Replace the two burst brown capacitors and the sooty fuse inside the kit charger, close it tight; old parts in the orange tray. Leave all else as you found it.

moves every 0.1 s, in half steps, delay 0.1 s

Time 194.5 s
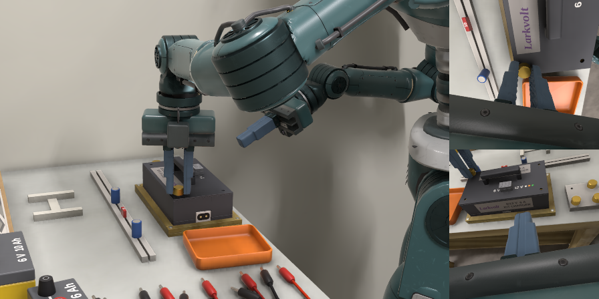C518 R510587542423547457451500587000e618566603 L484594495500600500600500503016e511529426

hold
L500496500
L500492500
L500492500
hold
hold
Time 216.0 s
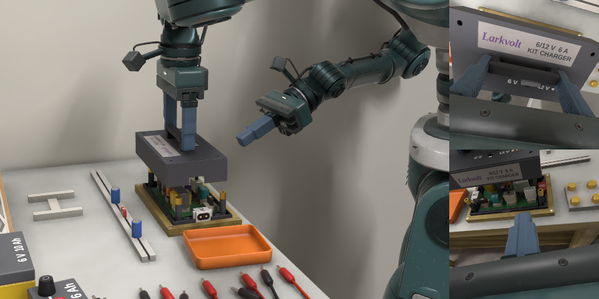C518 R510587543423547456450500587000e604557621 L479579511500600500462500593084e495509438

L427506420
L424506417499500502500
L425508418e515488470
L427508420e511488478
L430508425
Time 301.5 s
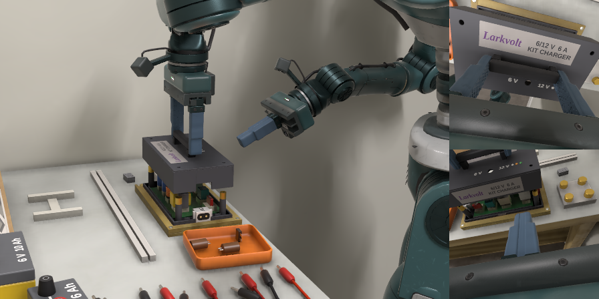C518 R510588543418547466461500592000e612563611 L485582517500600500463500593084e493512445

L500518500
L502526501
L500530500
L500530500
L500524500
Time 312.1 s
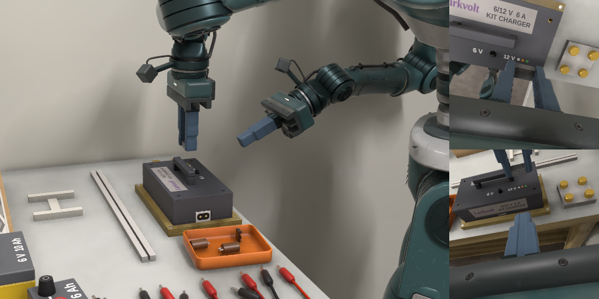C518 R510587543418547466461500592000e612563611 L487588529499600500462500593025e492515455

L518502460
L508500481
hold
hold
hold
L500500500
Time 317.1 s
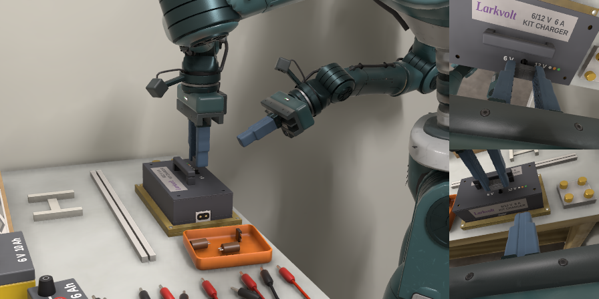C518 R510587543418547466461500592000e611563611 L490590523500600500463500593025e493516450

L500486500
hold
hold
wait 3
L500510500
L499520502
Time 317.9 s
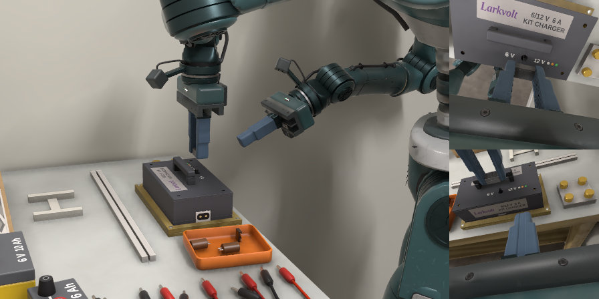C518 R510587543418547466461500592000e612563611 L490588523500600500463500593025e493515450

L500522503
L500518503
L502516501
L500514500
L498512499
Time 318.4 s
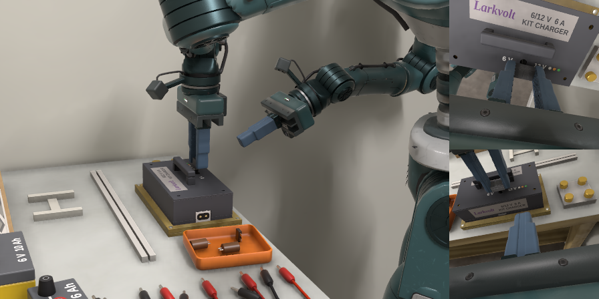C518 R510587543418547466461500592000e612563611 L491593523500600500463500593025e493517451

L498510499
L500508500
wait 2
L500512500
L500516500
L501520498
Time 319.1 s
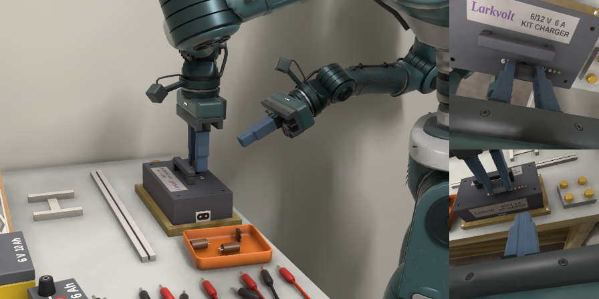C518 R510587543418547466461500592000e612563611 L490594523499600500463500593025e493518452

L501526498
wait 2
L503530497
L503534497
L503536497
hold
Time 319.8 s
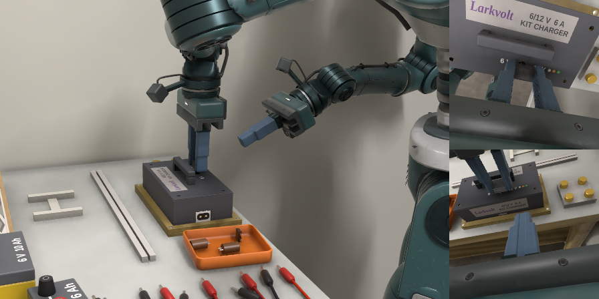C518 R511587543418546466461500592000e612563611 L490594524499600500463500593025e493518452

hold
L501540496
L501544496
L503546497
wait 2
L502538494
L502528494
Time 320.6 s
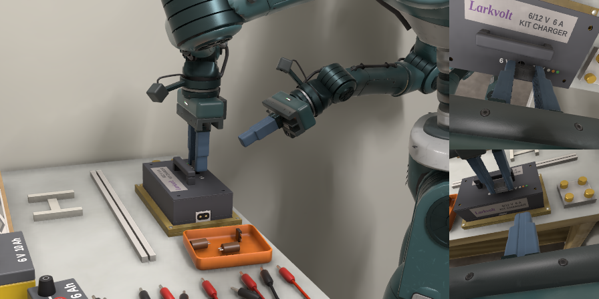C518 R511587543418546466461500592000e612563611 L490594524499600500463500593025e493518452

L502520494
L502510494
L502502494
L501494496
L501494498
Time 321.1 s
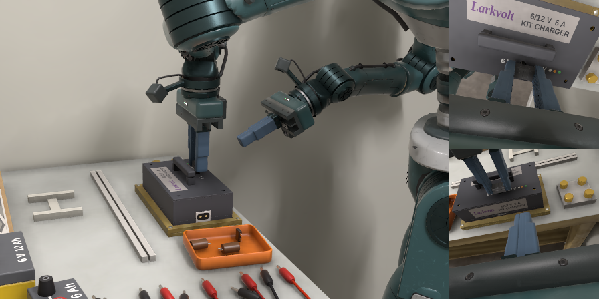C518 R510587543419547466461500592000e611563611 L490593523500600500463500593025e493518451

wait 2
L500500500
L500498500
L500490500
L500482500
L500478500
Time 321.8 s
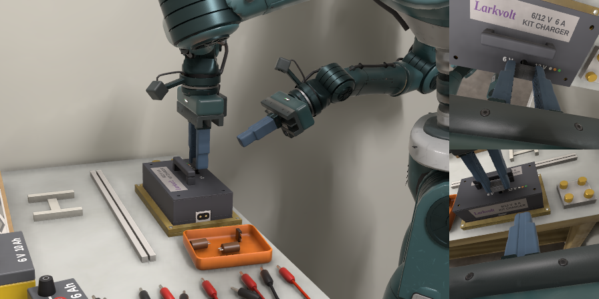C518 R510587543418547466461500592000e611563611 L490591523500600500463500593025e493516451

L500478500
L500486500
hold
hold
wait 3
L500510500
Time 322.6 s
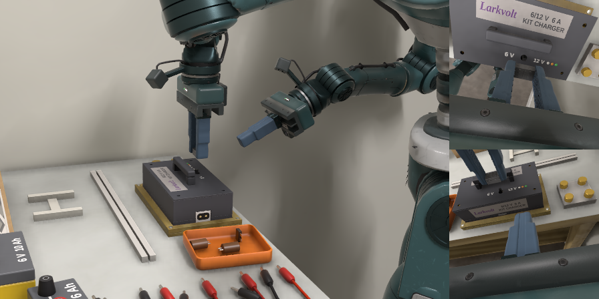C518 R510587543418547466461500592000e612563611 L490588523500600500463500593025e493515450

L502520501
L502522501
L500518503
L502516501
L500514500
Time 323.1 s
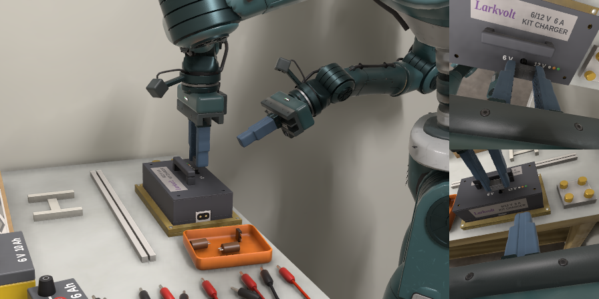C518 R510587543418547466461500592000e612563611 L491592523500600500463500593025e493517451

L500512500
L500510500
L500506500
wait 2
L500512500
L500516500
L501520498
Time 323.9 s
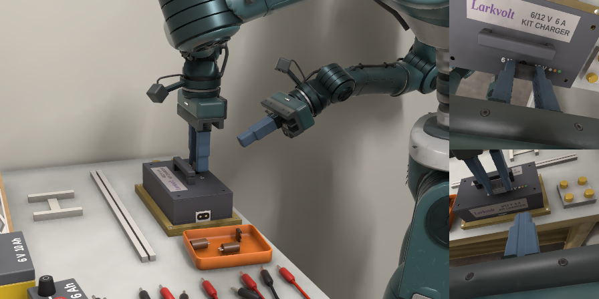C518 R510587543418547466461500592000e612563611 L491594524499600500463500593025e493518452

L501526498
hold
hold
L501530496
L501534496
L501536496
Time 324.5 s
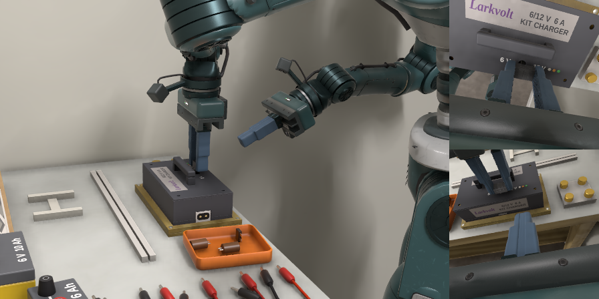C518 R511587543418546466461500592000e612563611 L490594524499600500463500593025e493518452

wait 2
L501540496
L501544496
L501546496
hold
L502546494
hold
L502544494
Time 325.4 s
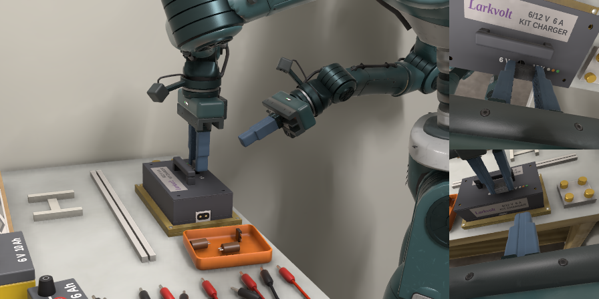C518 R511587543418546466461500592000e612563611 L490594524498600500463499593025e493518452

L502538494
L502528494
L502520494
L502510494
L502502494
L502496494
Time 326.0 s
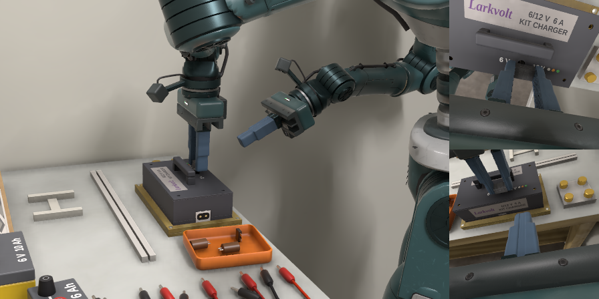C518 R510587543418547466461500592000e611563611 L490594524499600500463500593025e493518452

L501494498
hold
hold
hold
L498490499
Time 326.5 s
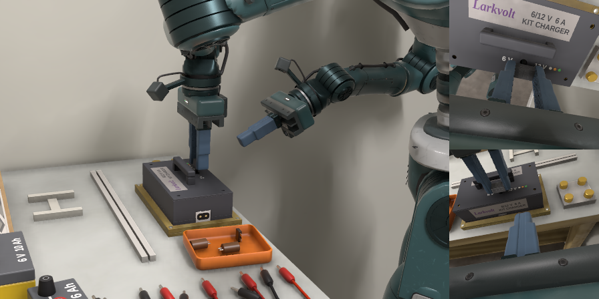C518 R510587543418547466461500592000e611563611 L491593523500600500463500593025e493518451

L500480500
L500476500
L500478500
hold
L500496500
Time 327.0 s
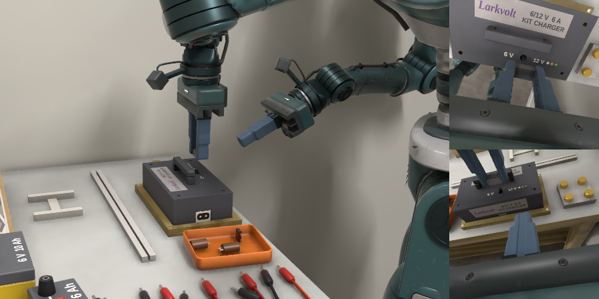C518 R510587543418547466461500592000e611563611 L491588523500600500463500593025e493515450

hold
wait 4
L498510499
L495520496
L495522496
L497518497
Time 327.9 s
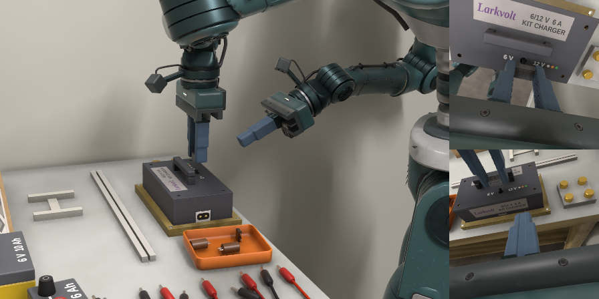C518 R510587543418547466461500592000e612563611 L490591523500600500462500593025e493517450

L500516500e500502503
L499514502e499500504
L499512502
L500510500
L500506500
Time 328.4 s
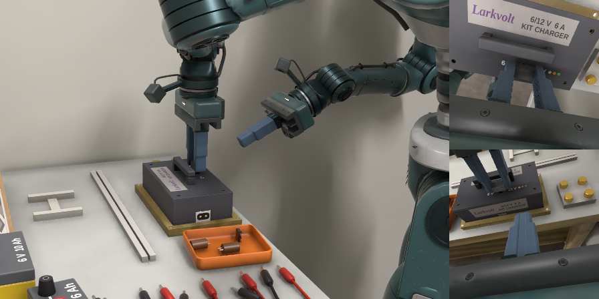C518 R510587543418547466461500592000e612563611 L490594523500600500463500593025e493517451

L500504500
hold
hold
L500504500
L500510500
L500512500
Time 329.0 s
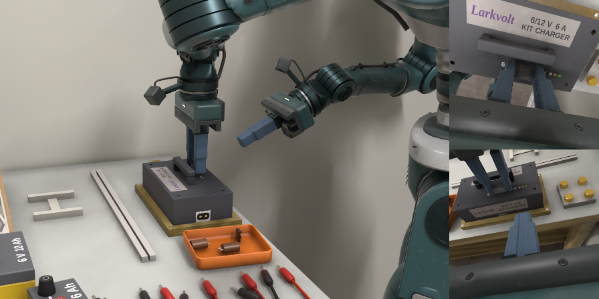C518 R510587543418547466461500592000e612563611 L490595523500600500463500593025e493518451

L500512500
L500512500
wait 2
L500508500
L500502500500500500511
hold
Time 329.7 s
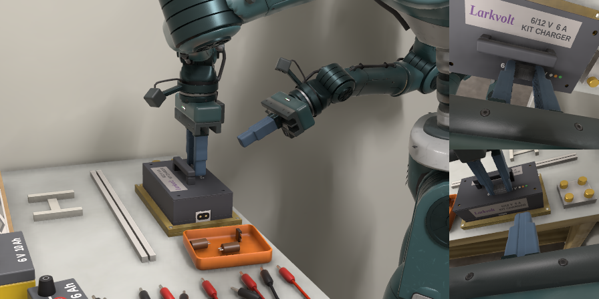C518 R510588543418547466461500592000e612563611 L490595523500600500463500593026e493518452

L500500500
hold
hold
hold
L500488500
L500476500
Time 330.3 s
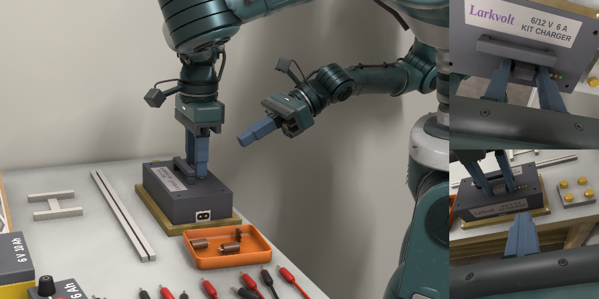C518 R510587543418547466461500592000e612563611 L490595523500600500463500593036e493518451

L497466503
L495464509500494500500
L490472518500458500500
L484482528501418498490
L474492541501396498500
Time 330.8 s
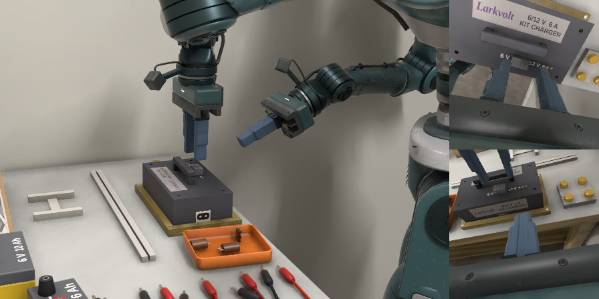C518 R510587543418547466461500592000e612563611 L488587525500600500445500583036e492516453

L465496557501392498500
L460500569498392499500
L458500574500392500500
L459500570500392500500
L463502563500392500500
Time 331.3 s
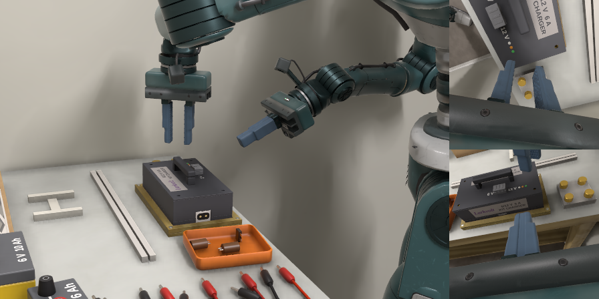C518 R510587543418547466461500592000e612563611 L478587542500600500400500501026e492520471

L470508551500392500500
L477516536502392501500
L486530522502394501500
L491538514502394501500
L498548506500392500500
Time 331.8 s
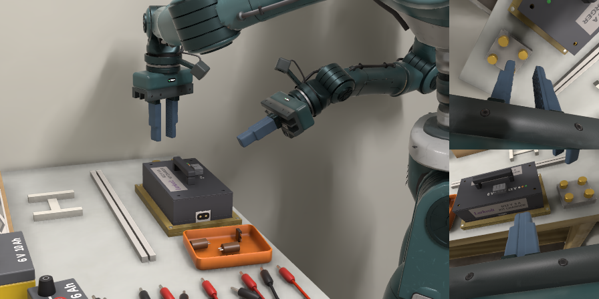C518 R510587543418547466461500592000e612563611 L472591552500600500444500417026e495526482

L499548502500392500500
L500542500501392498500
L500530500501398498500
L500516500500434500500
L500506500
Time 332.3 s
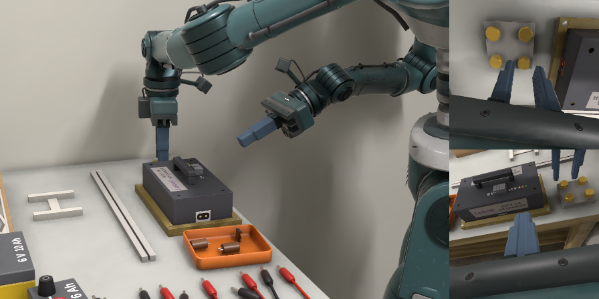C518 R510587543418547466461500592000e612563611 L472602552501600500533500406026e499532484

hold
hold
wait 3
L498508499
L498518499
L500522500
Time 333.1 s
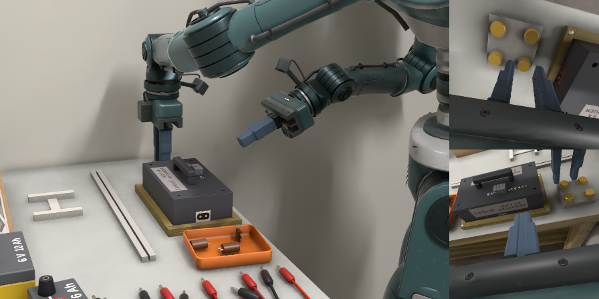C518 R510587543418547466461500592000e612563611 L472603552500600500537500407026e500533484

L500520500
L500512500
hold
hold
L500500500500500500484
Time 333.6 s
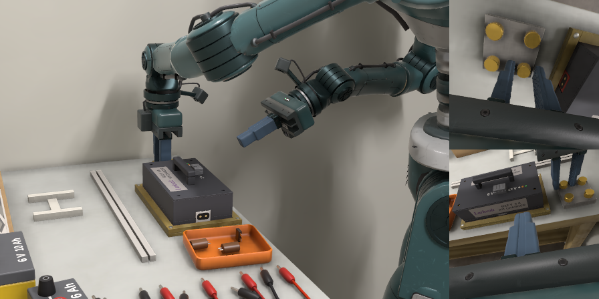C518 R510587543418547466461500592000e612563611 L472606552500600500537500407026e500534485

hold
hold
hold
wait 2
L500484500500500500504
L500464500500496500500
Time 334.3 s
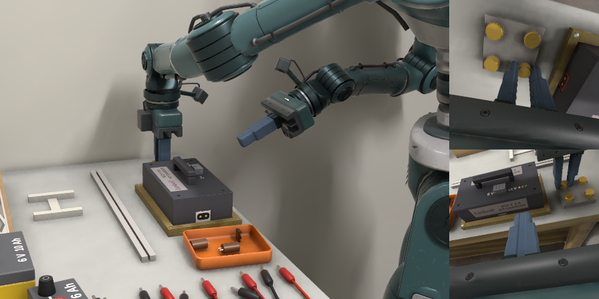C518 R510587543418547466461500592000e612563611 L472606552500600500537500407016e500533485

L497436500500486500500
L500418500500474500500
L500418497500468500500
L501432493500466500500
L504454480500466500500
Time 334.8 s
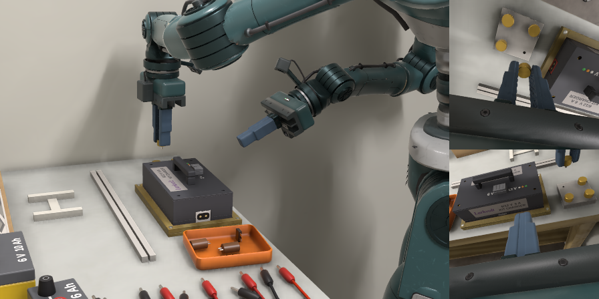C518 R510587543418547466461500592000e612563611 L472588552500600500554500416016e496527481

L508472465500466497500
L514488441500466497500
L516498419500466500500e499504415
L519502403500466500500
L523502396500468497500
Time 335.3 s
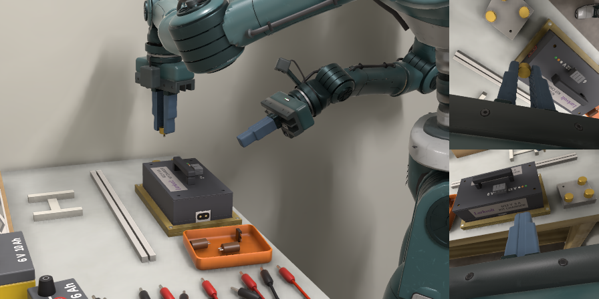C518 R510587543419547466461500592000e612563611 L475583537499600500577501436016e495528462

L522500393500468497500
L522500393498466499500
L521500395500466500500
L521502397500466500500
L518504408498466499500
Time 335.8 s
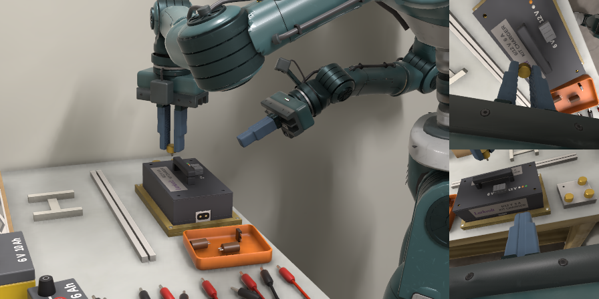C518 R510588543419547466461500592000e612563611 L481583509499600501593501463016e503527435

L515508426498468499500
L509516455500468500500
L504520477500468500500
L502514491498480499500
hold
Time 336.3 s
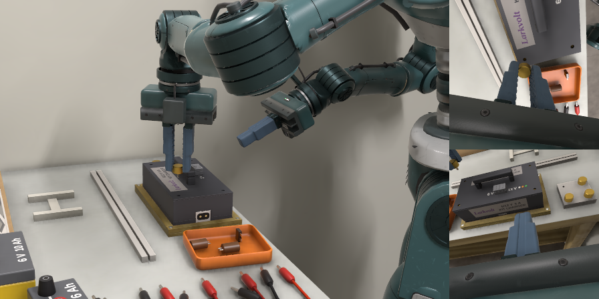C518 R510587543418547466461500592000e612563611 L484586495500600500600500492016e509525425

L500502500500500500500
hold
hold
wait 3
L500510500
L501520498
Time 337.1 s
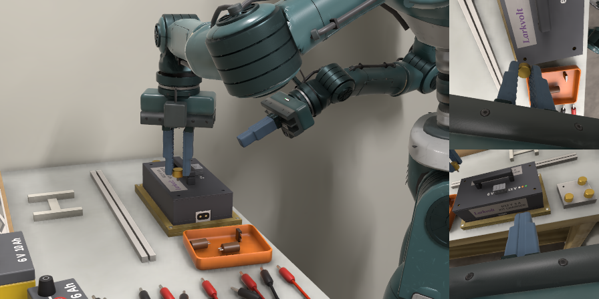C518 R510587543418547466461500592000e612563611 L484587495500600500600500492016e509526425

L503526500
L503524500
L501516498
hold
L500500500
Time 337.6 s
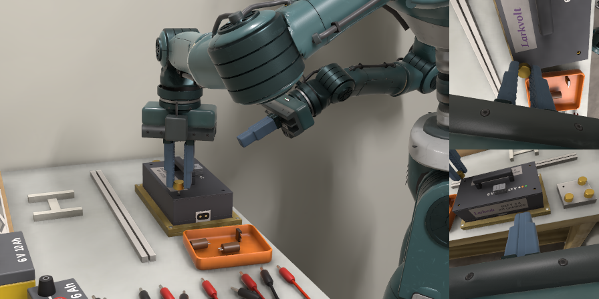C518 R510587543418547466461500592000e612563611 L484592495500600500600500492016e510527425

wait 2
L500504500
L500506500
L500508500
L499508502
L500510500
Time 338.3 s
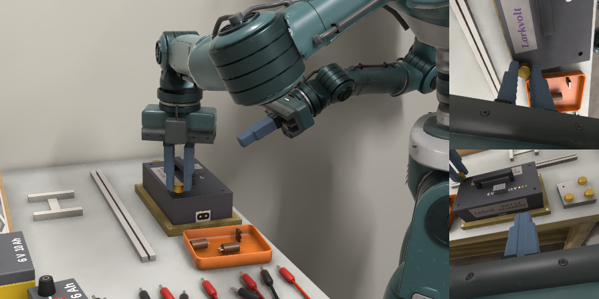C518 R510587543418547466461500592000e612563611 L484593495500600500600500492016e510528426

L500508500
L500500500
hold
hold
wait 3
L500498500500508500500
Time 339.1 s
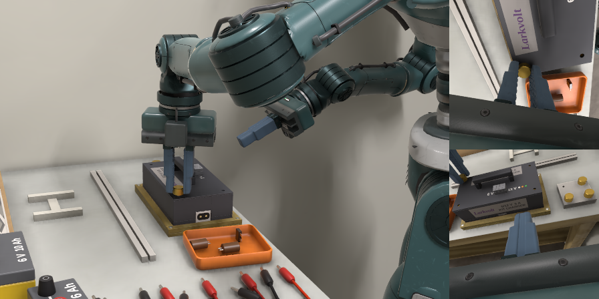C518 R510587543418547466461500592000e612563611 L484594495500600500600500492016e510528426

L500498500500546500500
L500498500500586500500
L500498500500606500500
L500498500502612501500
L500498500500614503500
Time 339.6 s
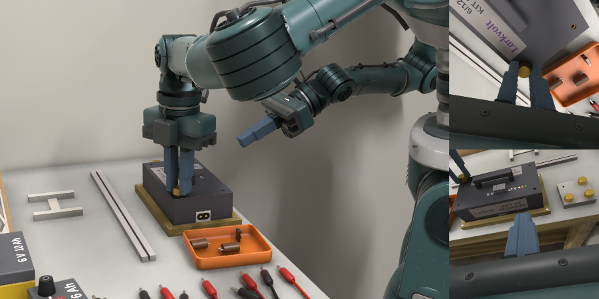C518 R510587543418547466461500592000e612563611 L484594495500600500570500428016e509526426

L500498500500614503500
L500498500500614503500
L500498500499614502500e490480499
L500498500499612502500
L500498500500612503500
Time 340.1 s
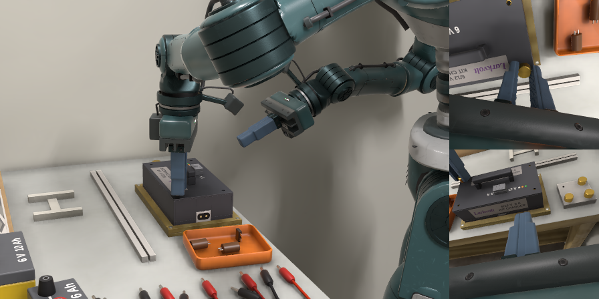C518 R510587543418547466461500592000e612563611 L484594495500600500474500403016e506522426

L500498500502614501500
L500498500499614502500
L500498500499614502500
L500498500499612502500
L500498500499612502500
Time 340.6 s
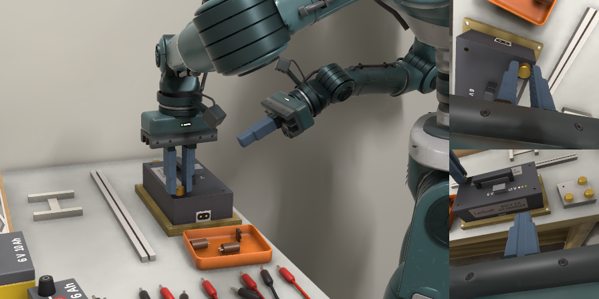C518 R510588543419547466461500592000e612563611 L484594495500600500404500472016e505519426

L500498500500612503500
L500498500500614503500
L500498500499614502500e493486502
L500498500499614502500
L500498500502612501500
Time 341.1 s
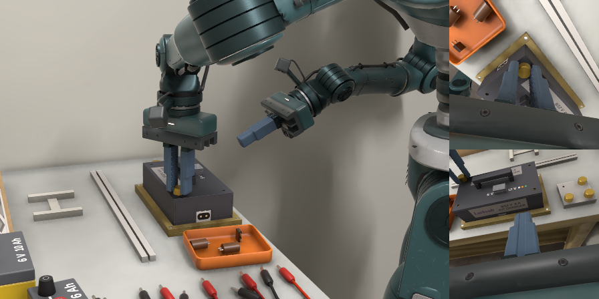C518 R510588543418547466461500592000e612563611 L484594495500600500427500568016e504517427

L500498500502612501500
L500498500500614503500
L500498500500614503500e493484502
L500498500500614503500
L500498500500614500500
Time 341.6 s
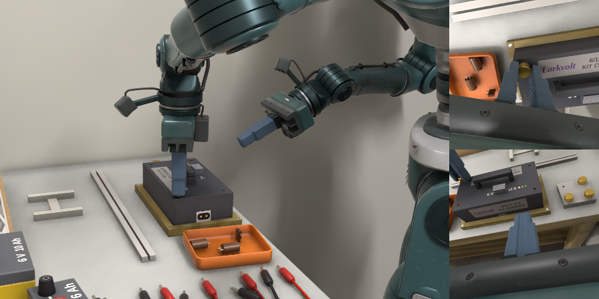C518 R510588543419547466461500592000e612563611 L484594495500600500520500598016e502513427

L500498500500614500500
L500498500499612502500
L500498500499606502510
L500498500500568500500
hold
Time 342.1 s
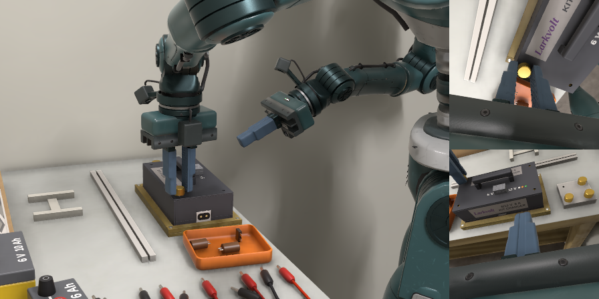C518 R510587543418547466461500592000e612563611 L484594495501600500589500545026e501512428

hold
L500500500499492502500
L500500500500456500500
L500500500500416500500
L501500498500394500500e503502497
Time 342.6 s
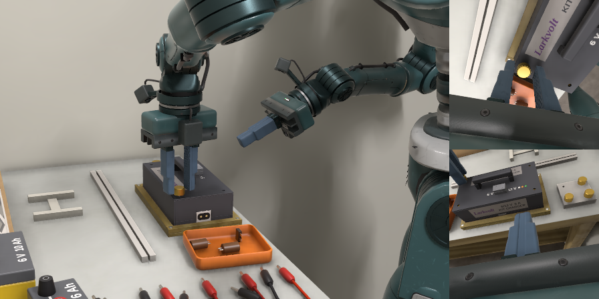C518 R510588543418547466461500592000e612563611 L484594495500600500573500568026e502512427

L501500498500390500500
L500500500501390498500
L500502500501392498500
L500500500500390500500
L500500500500390500500
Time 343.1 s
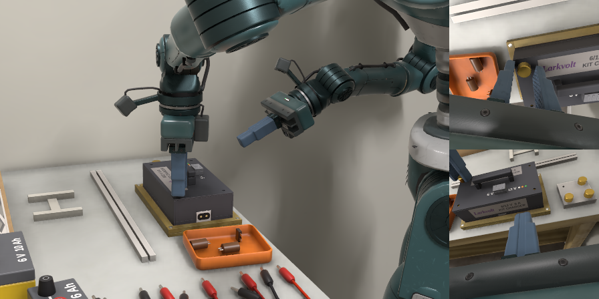C518 R510588543418547466461500592000e612563611 L484594495500600500482500598026e503515427

L500500500501390498500
L500500500501390498500
L500500500500390500500
L500500500500390500500e503506500
L500500500501392498500
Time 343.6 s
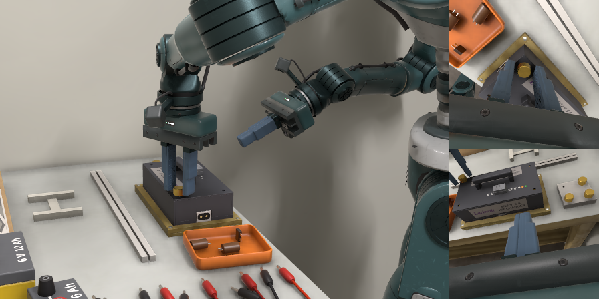C518 R510587543418547466461500592000e612563611 L484594495500600500408500539026e504517426

L499500502501390498500
L500500500501390498500
L500500500500390500500
L500500500498390499500
L500500500501390498500e503506500
